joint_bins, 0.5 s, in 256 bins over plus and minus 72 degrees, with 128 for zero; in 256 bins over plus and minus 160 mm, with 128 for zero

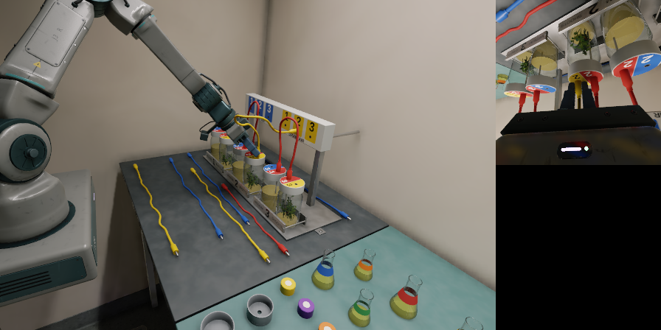R joints -50 38 -41 114 -56 3 96, 635 91 162, 64 -21 -74, 31 95 -1, 12. Torso joints 596. Base. Camera 231 -598 495, 44 79 -43, 89 -46 6

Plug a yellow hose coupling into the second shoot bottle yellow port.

110 133 106 133 132 118 132 0 129 128 128 128
